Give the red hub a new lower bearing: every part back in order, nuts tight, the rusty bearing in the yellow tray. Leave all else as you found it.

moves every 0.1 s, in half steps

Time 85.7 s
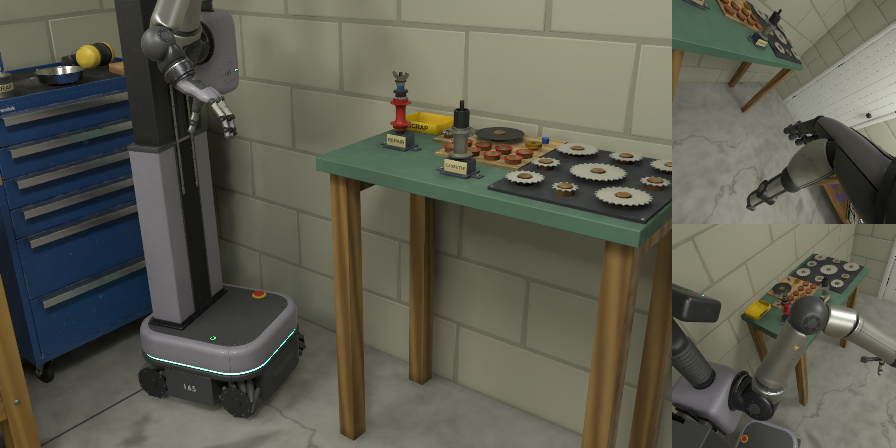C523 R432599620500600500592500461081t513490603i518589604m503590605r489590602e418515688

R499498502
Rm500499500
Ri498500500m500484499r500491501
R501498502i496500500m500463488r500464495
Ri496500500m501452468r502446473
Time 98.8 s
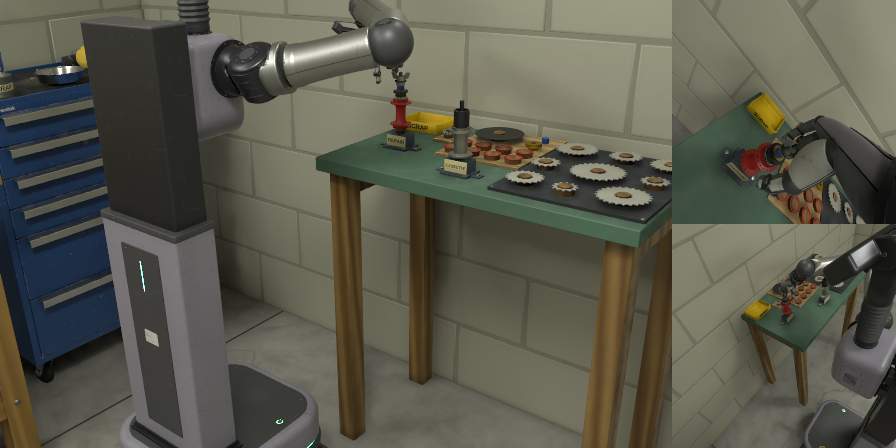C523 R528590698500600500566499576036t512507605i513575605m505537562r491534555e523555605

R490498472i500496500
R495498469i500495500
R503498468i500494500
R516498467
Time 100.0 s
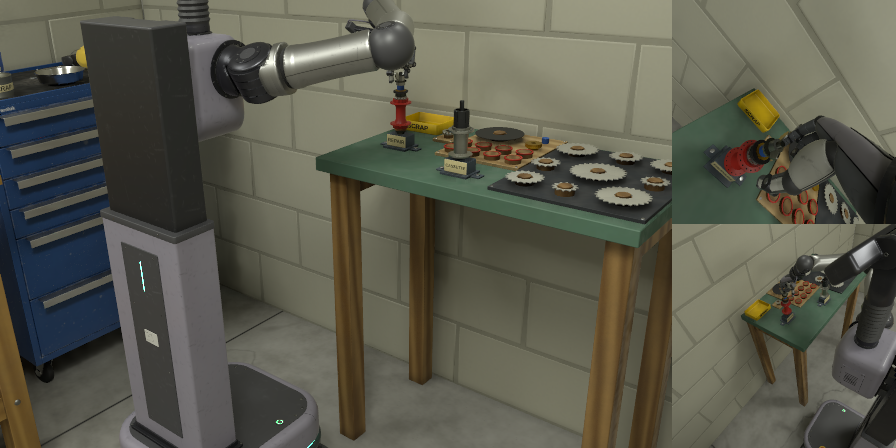C523 R535590698500600500566500575033t512507605i511569605m505537562r491534555e524557605

R444498521i500506500
R441498495
R448498472i502501500
R467498455i502498500
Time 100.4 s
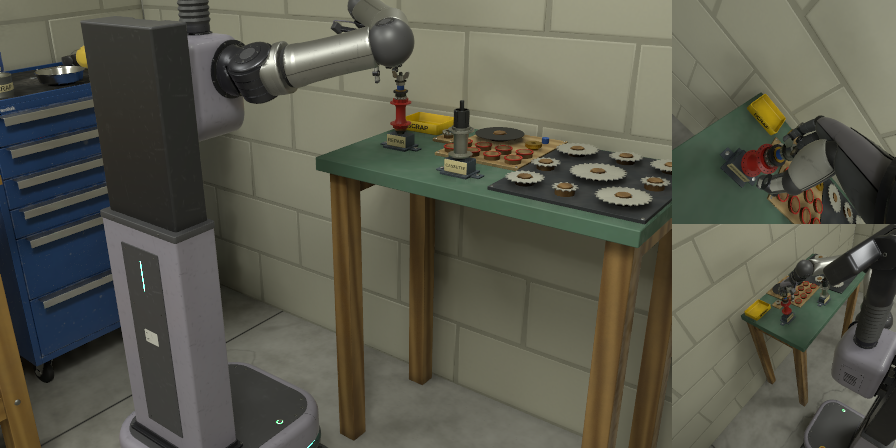C523 R528590699500600500566500575037t512507605i511576605m505537562r491534555e524555606

R489498445i502496500
R513498448i502493500
R533498458i501492500
R548498479i500493500
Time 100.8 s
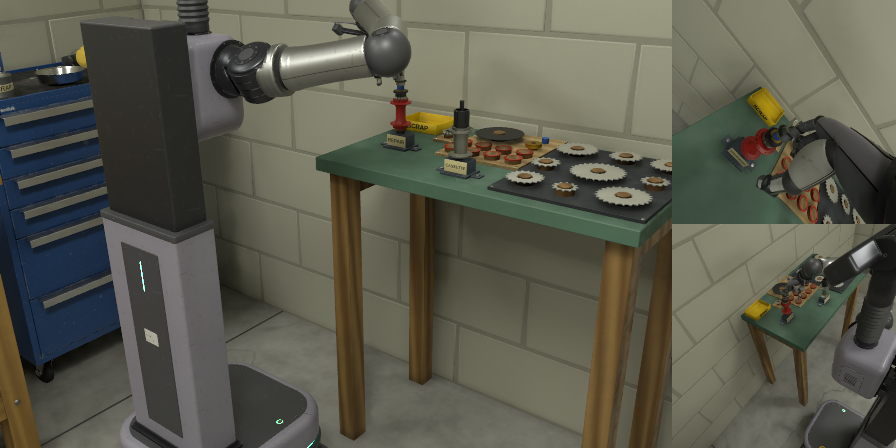C523 R529589690500600500565500576035t512507605i515572605m505537562r491534555e522559598

R556498502i499495500
R548498527
R534498546i498500500
R510500557i498503500
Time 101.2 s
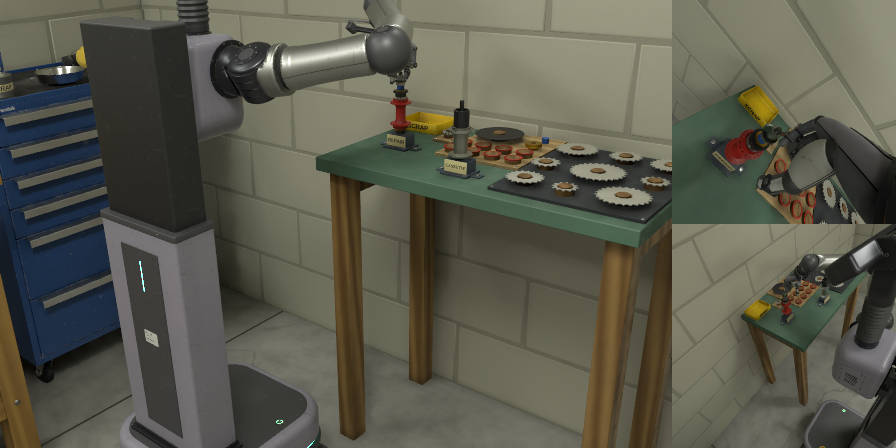C523 R537589693500600500565500576031t512507605i513565605m505537562r491534555e522558600

R487500557i498505500e512482551
R464500546i499507500e509488540
R448498528i500506500e505492526
R441498503i500505500
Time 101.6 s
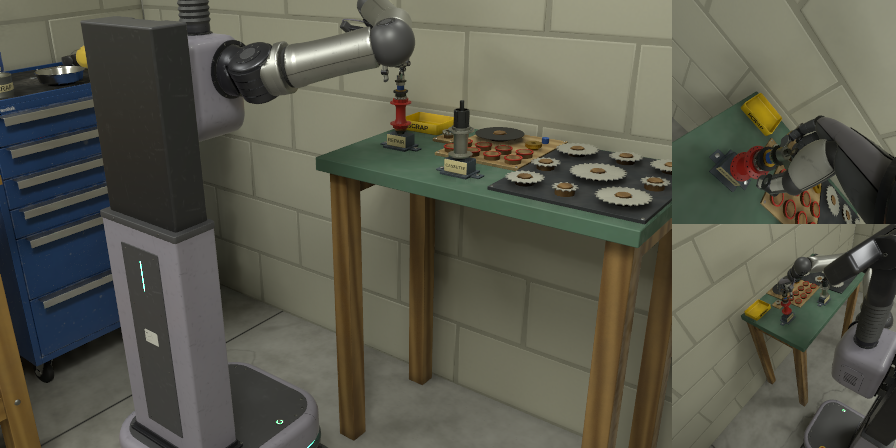C523 R532589700500600500566500575035t512507605i511573605m505537562r491534555e524556607

R444498479i501502501
R461498457i502499501
R480498446i502496501
R508498446i502493501
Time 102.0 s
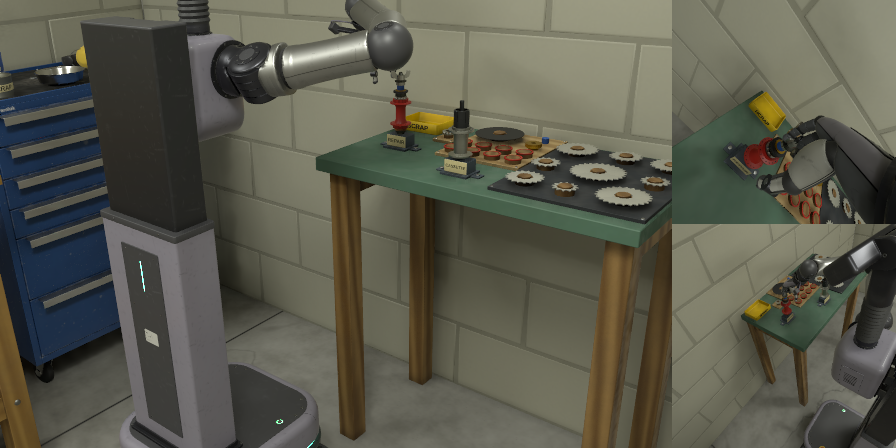C523 R526589694501600501566499575038t512507605i513578605m505537562r491534555e523557603

R528498454i501491500
R546498472i500491500
R554498495i499493500
R550500521i499497500
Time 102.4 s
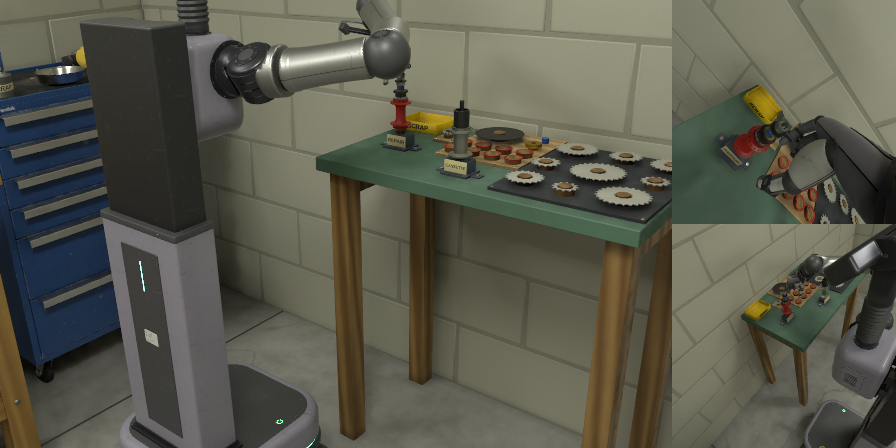C523 R533589690500600500565500576032t512507605i514566606m505537562r491534555e521560597

R540500541
R517500555i498503500
R494500557i498506500
R469500549i499507500
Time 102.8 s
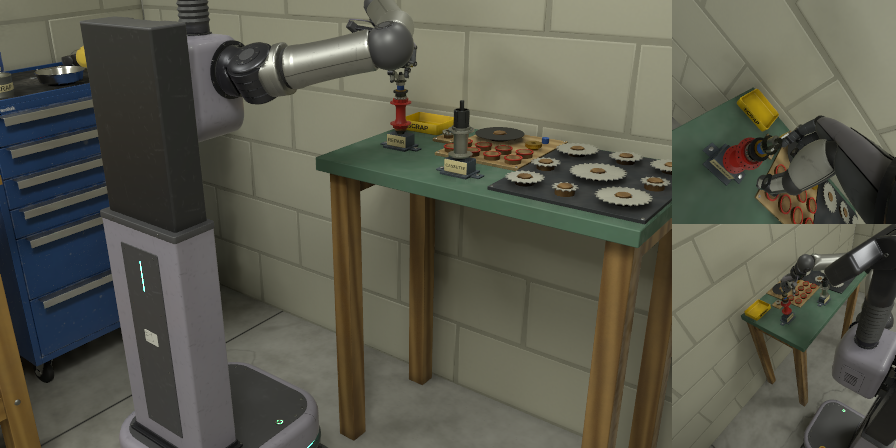C523 R537589696500600500566500575031t512507605i512566606m505537562r491534555e523557604

R451500533i500507499
R441498510i501505499e503498511
R442498485i501503499
R456498464
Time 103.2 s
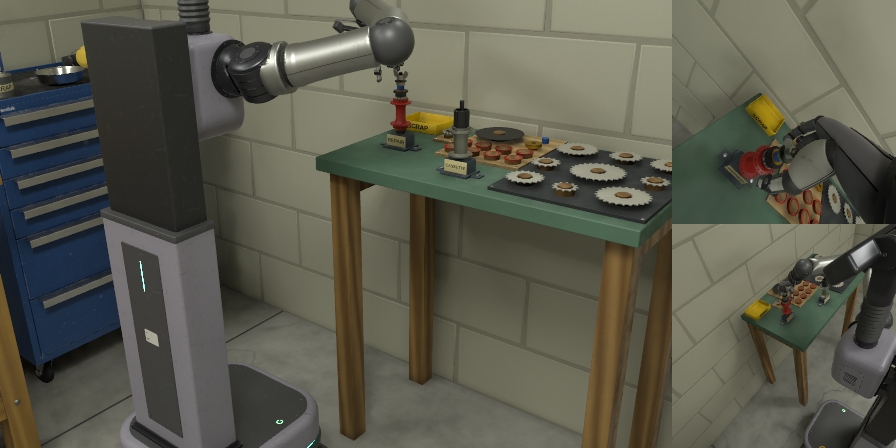C523 R528589699500600500566500575037t512507605i511577604m505537562r491534555e524555607

R475498449i502497501
R501496446i502494501
R523498450i501492501
R541498466i500491501
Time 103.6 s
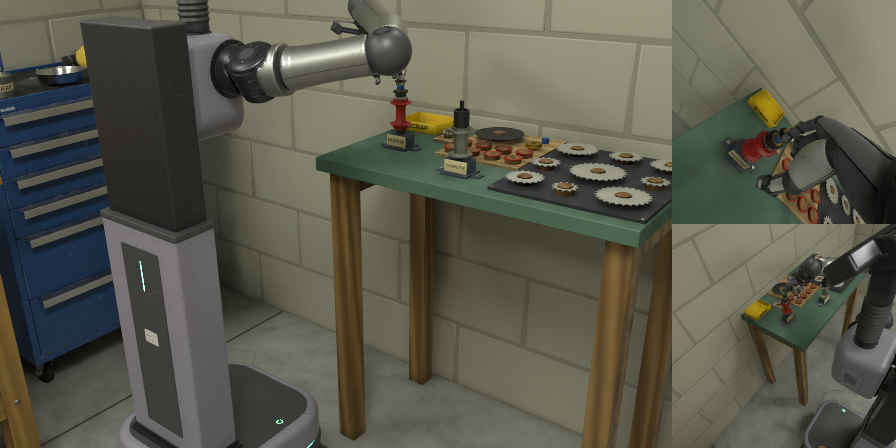C523 R528589691500600500565499576036t512507605i514574605m505537562r491534555e522559599

R552498486i499493501
R552498513i498495500
R544500536i498499500
R522500552
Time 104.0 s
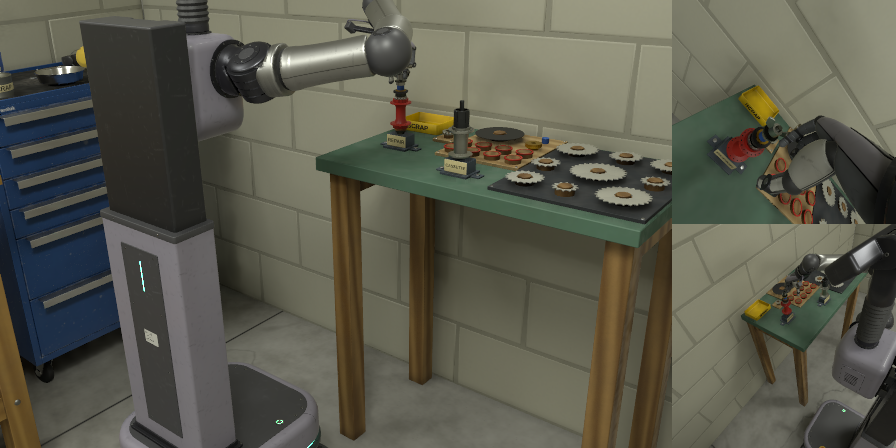C523 R536589692500600500565500576031t512507605i513564606m505537562r491534555e522559599

R501500559i499505500
R476500551i499506500
R457500539i500507500
R443498517i500506500
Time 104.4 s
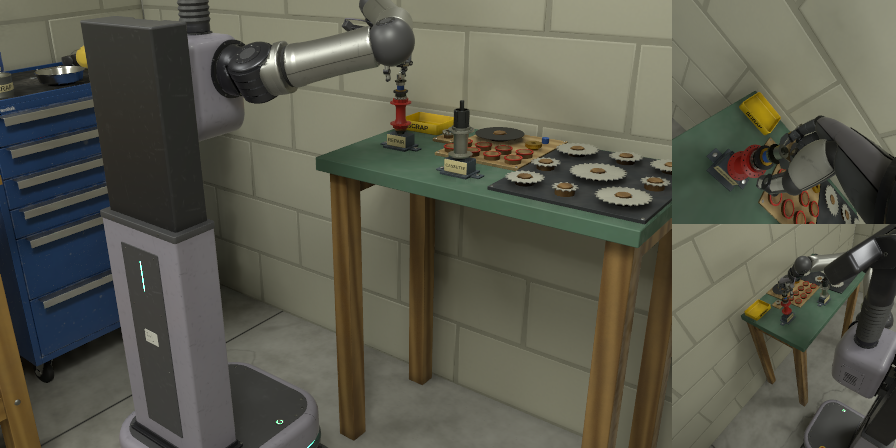C523 R533589700500600500566500575034t512507605i511571605m505537562r491534555e524555607

R440498493
R451498469i501501500
R468498453i502498500
R494498444i502497500
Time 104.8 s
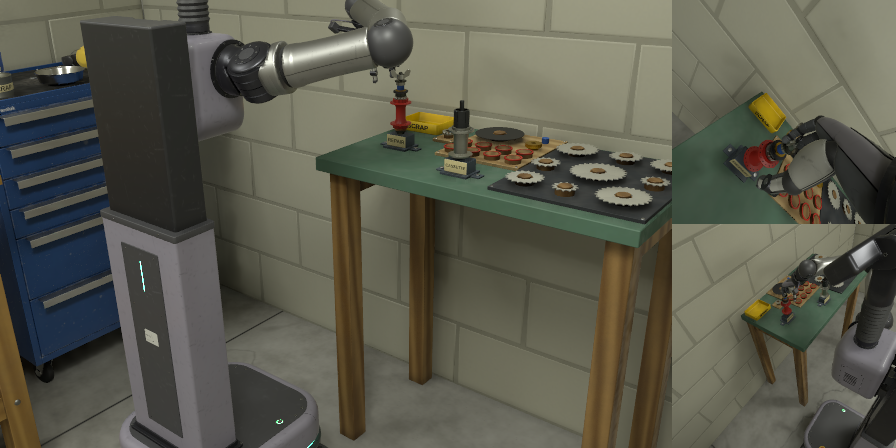C523 R526589695500600500566499575036t512507605i512574605m505537562r491534555e523555604

R517498449i501497500
R536498471
R544494492
R532466503
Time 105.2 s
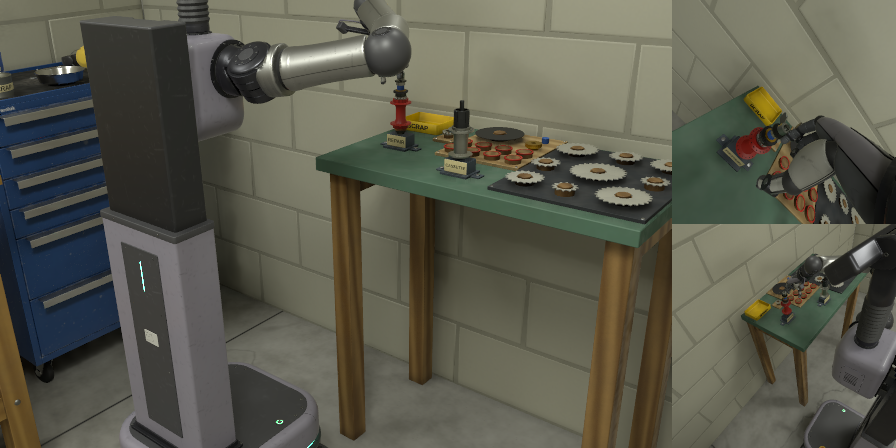C523 R532588690500600500566500575035t512507605i513571605m505537562r491534555e522559598

R516440509e503486518
R514446544500510500500
R521472577500520500500
R520496575498520499500
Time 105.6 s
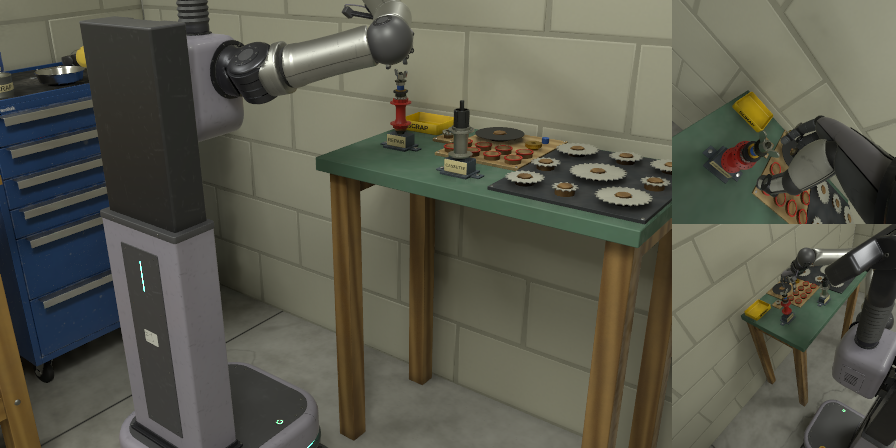C523 R535581698500600500570500571034t512507605i513571605m505537562r491534555e523554605

hold
R504500516501506498500
hold
hold
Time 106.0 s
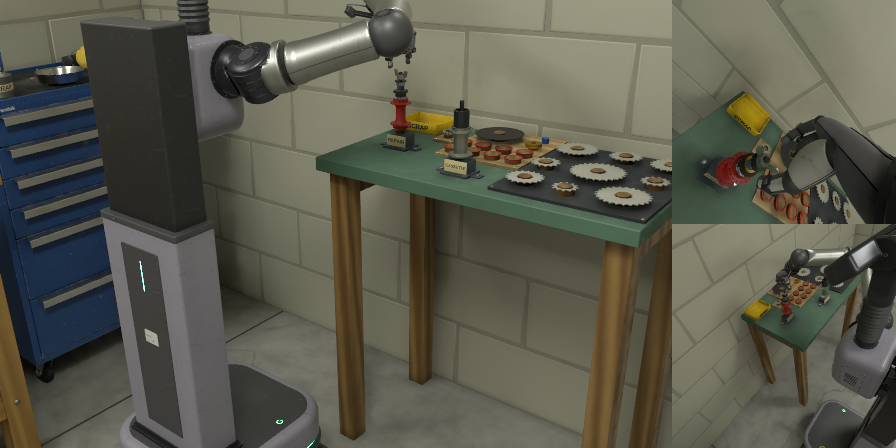C523 R536581701500600500573500568034t512507605i513571605m505537562r491534555e524552611

hold
Ri500501500
Rt500496501i501505501m499501510r500499505
Rt500490500i503512500m498512529r500501521
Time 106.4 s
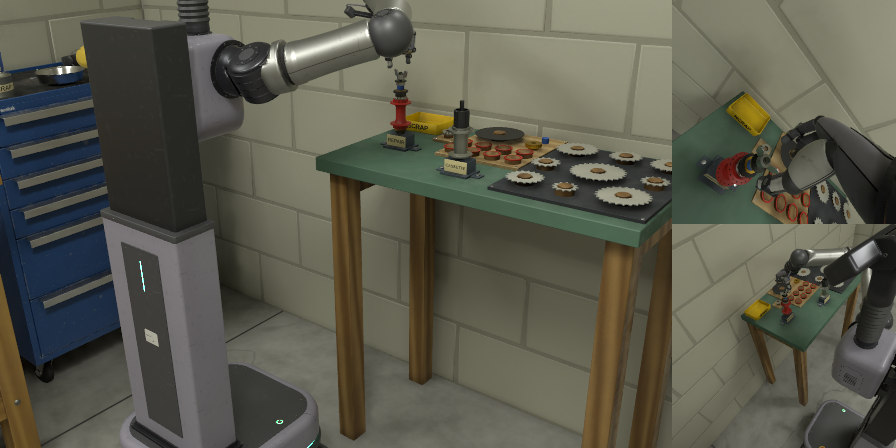C523 R536581701500600500573500568038t512505605i513574606m505536568r492533558e524552611

Rt500485499i504513500m498531540r498522543
Rt501486498i504512498m499549532r498546543
Rm500538515r497554526
Ri501504499m500526502r500535506
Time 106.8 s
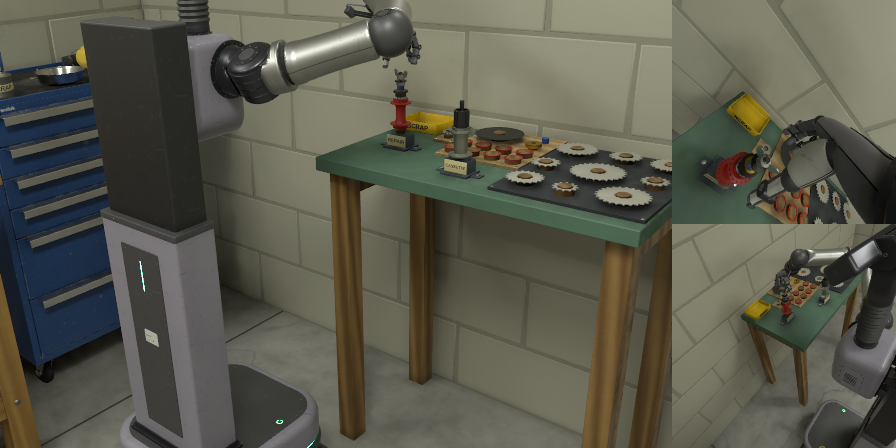C523 R536581701500600500573500568081t513490603i518588604m503581606r489579604e524552611

Rm500511499r500518498
Rr501507498
R498506501t500508501i500487501m500489500r500495499
R498518501t500512501i500488501r500489500
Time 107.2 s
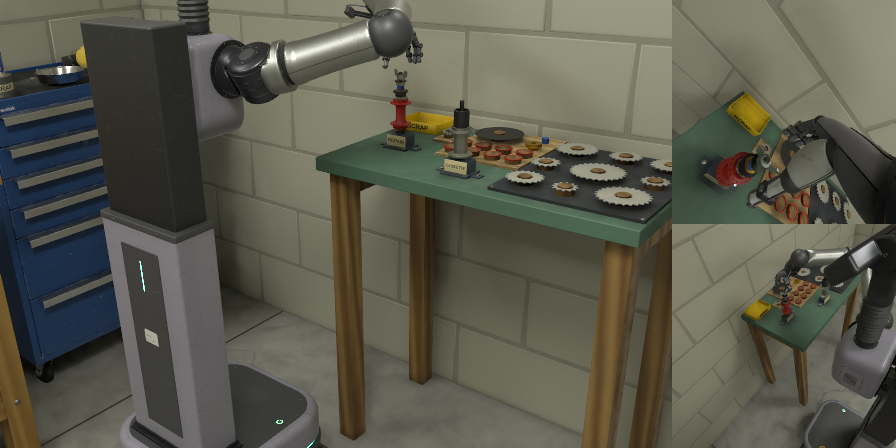C523 R536582701500600500573500568077t513493604i518582606m503583605r489585602e524552611

R498530501t500514501i500488500m500488500r500489500
R500534500t499512500i500489500m500488500r500489500
R500532500t499512500i500493500m500493500r500489500
R498524499t500513500i500492500r500492500
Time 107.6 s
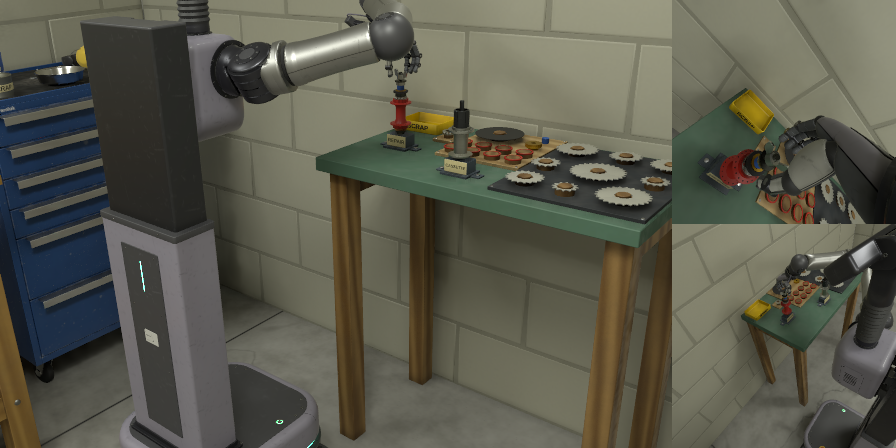C523 R537587701500600500573500568049t512509605i518570605m503570605r489570602e524553610

R498514501t500503500i500498500m500497500r500498500
Rt501510499i500493500m500496500r500498500
Rt502526493i500484497m500490498
Rt500506500i500496500m500498500
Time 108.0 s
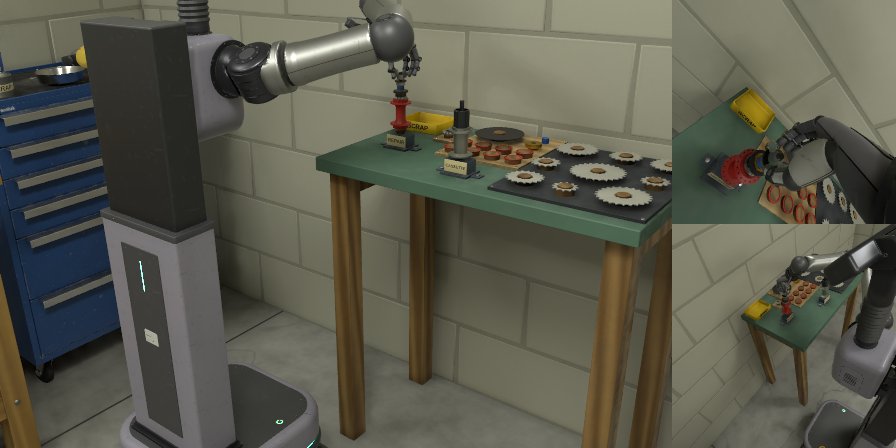C523 R536589701500600500573500568031t513520604i518562605m503566605r489568602e524554610

Rt499492501i500504500m500501500
Rt499482502m500504501
Rt500488501
Rt500504500i500496500m500495500r500495500
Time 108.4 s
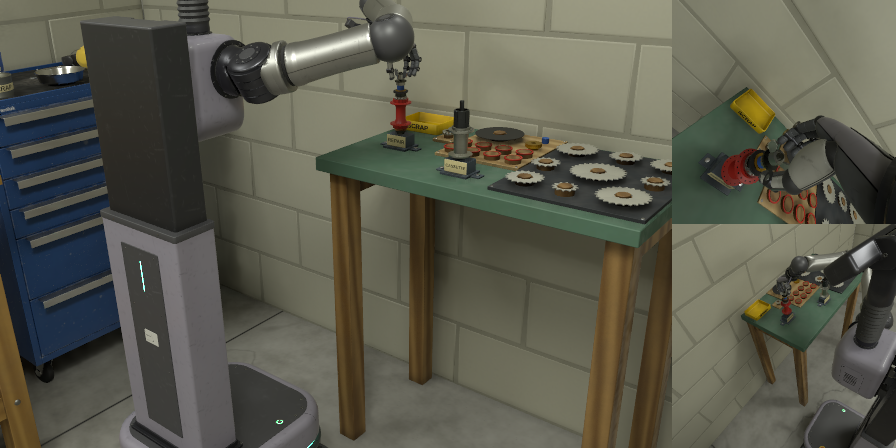C523 R536589701500600500573500568042t513512604i518566605m503567605r489567602e524554610

Rt500506500i500495500m500495500
Rm500495500r500495500
Rt500505500i500496500m500495500r500494500
Ri500496500m500495500r500494500
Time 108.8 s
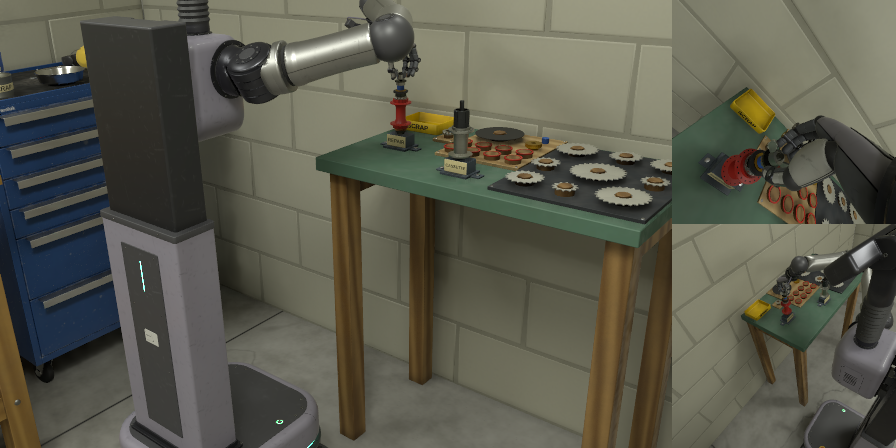C523 R536589701500600500573500568030t513518604i518561605m503561605r489561602e524554610

Rt500504500i500496500m500495500r500494500
Rt500504500i500496500m500495500r500494500
Rt500504500i500496500m500495500r500494500
Rt500504500i500496500m500495500r500494500
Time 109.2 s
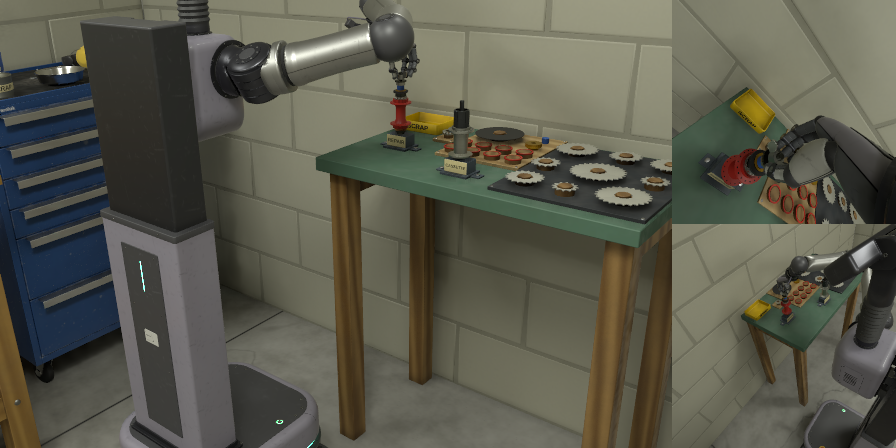C523 R536589701500600500573500568018t513524605i517555605m503554605r489553603e524554610

Rt500504500i500496500m500495500r500494500
Rt500505500i500496500m500499500r500494500
Rt500505500i500496500m500501500r500494500
Rt500504499i500499500m500498499r500499499
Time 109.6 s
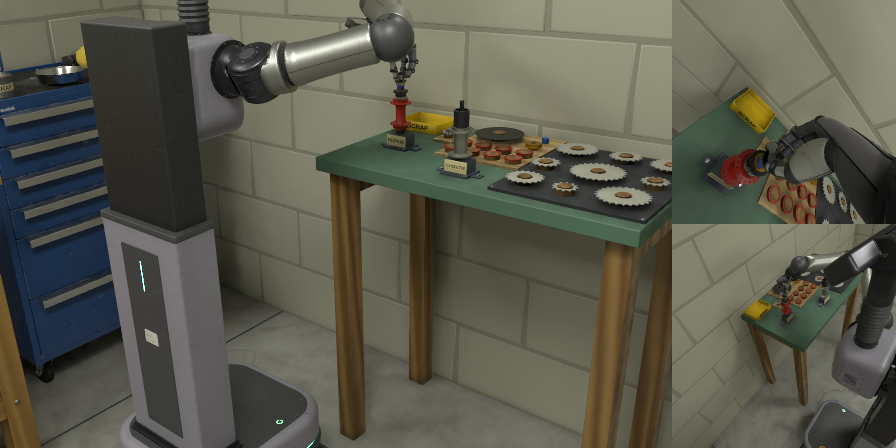C523 R536589701500600500573500568014t513526605i518553606m503553606r489546603e524554610

Rt501509497i500496498m500495498
R498500499500496500500t501511496i500494498m500494498
R498498499500484500500
R498494499500472500500t500511496i499493498m501494498r500499500
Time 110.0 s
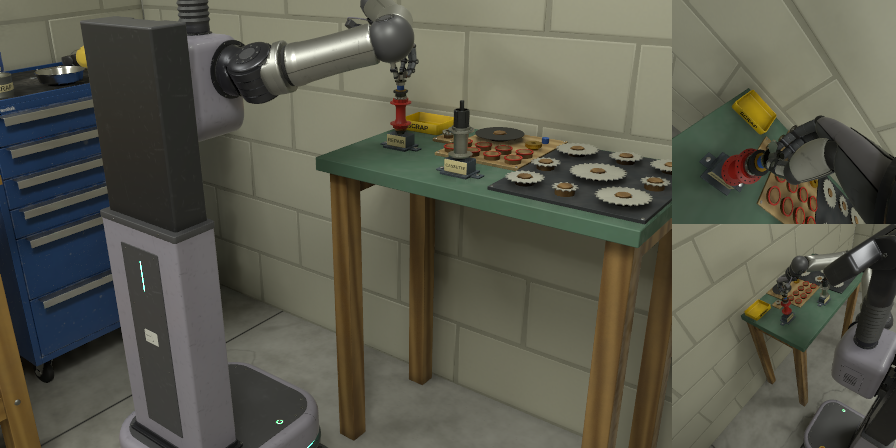C523 R536589701500600500570500572011t514528604i518552605m503552605r489547602e524554609

R498492501500464500500t500510497i499493498
R498488499500460500500m501493498
R498486499500460500500
R498484501500464500500
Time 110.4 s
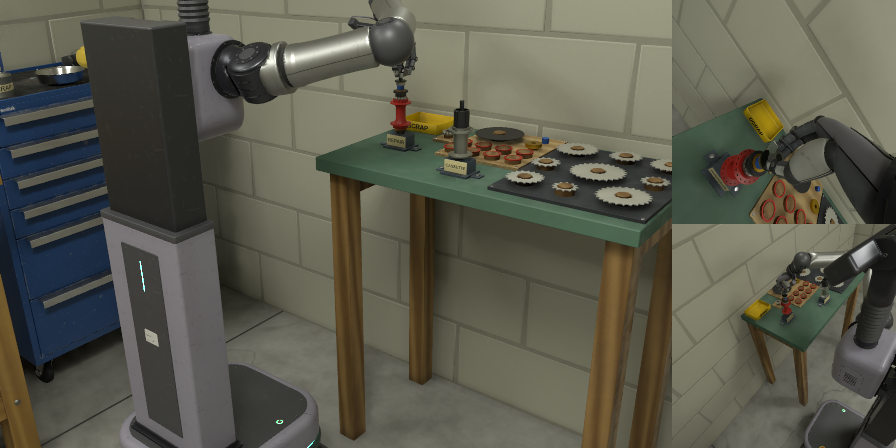C523 R536587701500600500552500586011t513528604i518551605m504552606r489546602e524555607

R498486501502476501500
hold
hold
hold
hold
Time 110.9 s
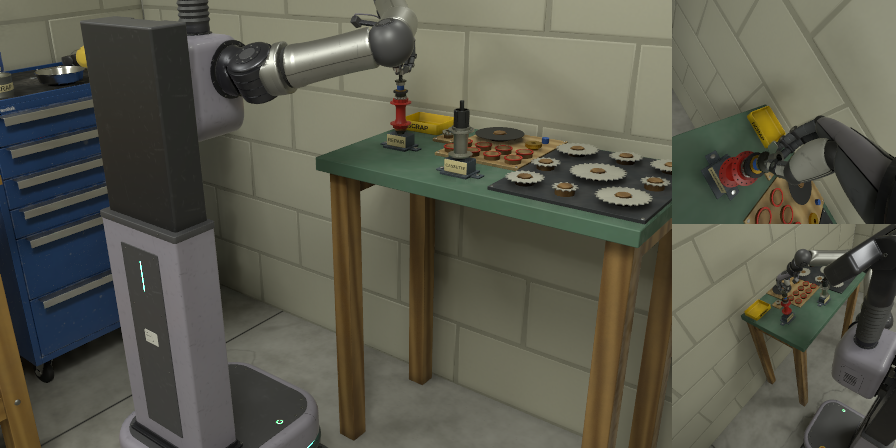C523 R536586701500600501545500589011t513528604i517551605m504552606r489546602e524556606

R498474499
R493454496498502499500e499492504
R464452475498514499500
R431472452500526500500
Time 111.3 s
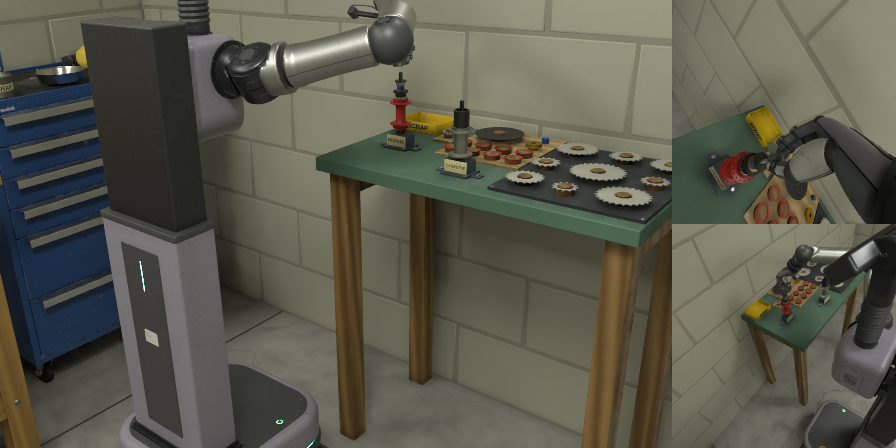C523 R534580699500600500548500587011t513528604i517551605m504552606r489546602e523555606

R412498437500536500500
R410522436500538500500t500513496
R426556447500528500500t500515495i500493498m500493497
R446588463500516500500t500516494i500492497
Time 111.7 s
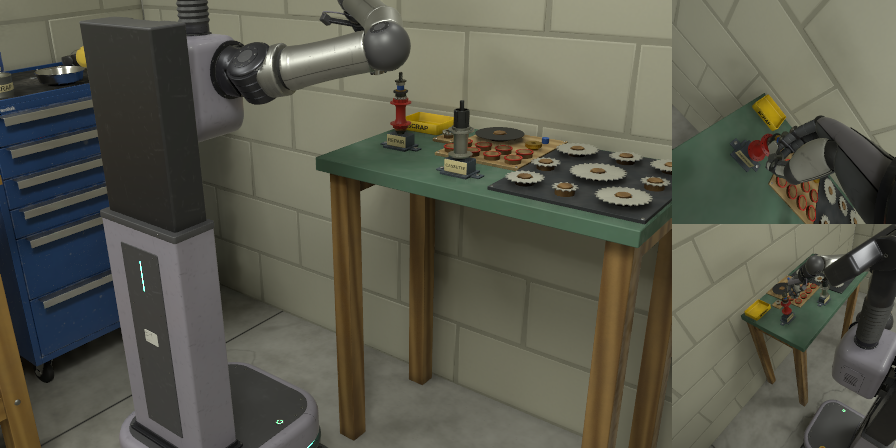C523 R521583690500600500563499577011t513528604i518551605m504552606r489546602e521556599

R466610480
R480622490t500510496i499495498
R487626496t500510497i499496499
R490628497
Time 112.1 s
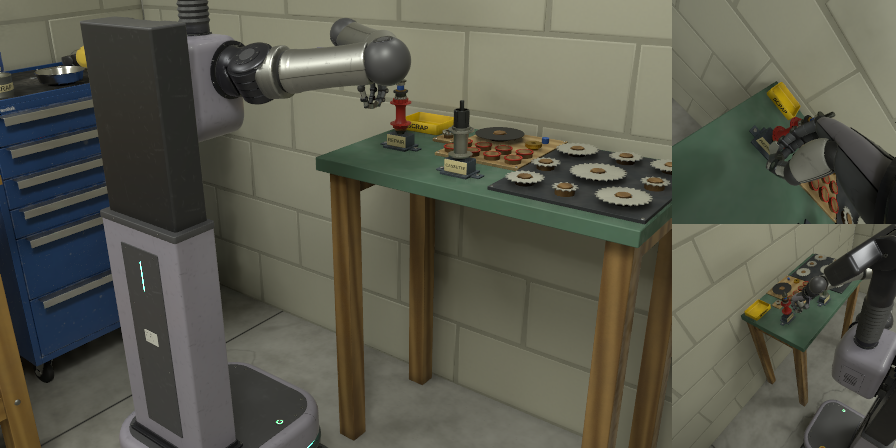C523 R517606687500600500566500576011t513528604i518550605m503552606r489546602e521562596

R492628498
R492624498t500512496i500495498
R492608498t500514496i500494498m501492497e507528511
R494584498t500515494i499493497m501492496e506526514
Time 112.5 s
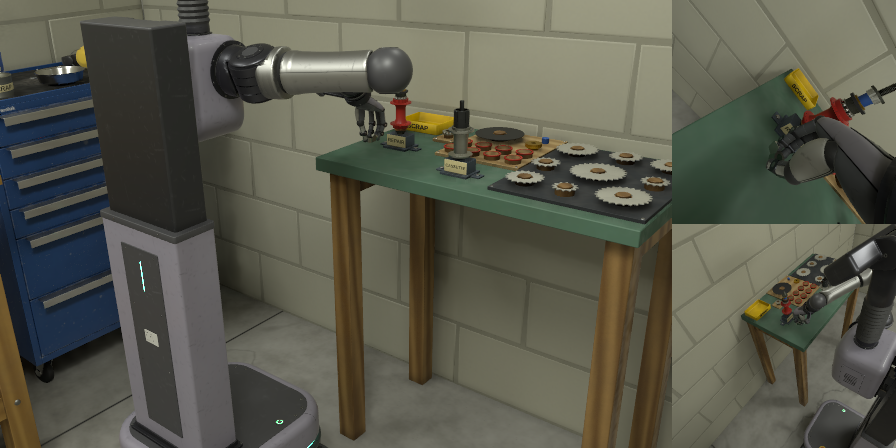C523 R516626686500600500565500576010t513528604i518550605m503552606r489546602e522567597

R496558501
R498538501t500510497i499496499m500493497
Ri500497499
hold
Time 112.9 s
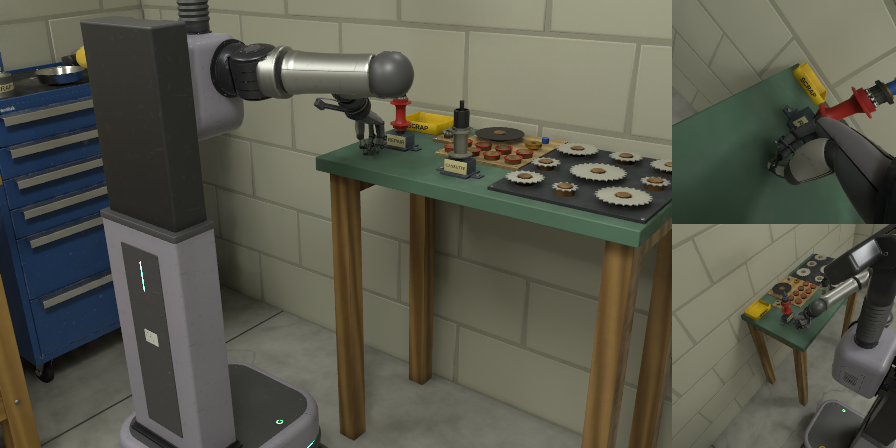C523 R516632687500600500565500576011t513528604i518550605m503552606r489546602e523570598

hold
hold
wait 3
Rt500505499i500498500m501496499
Rt500499500i500499500m500499500
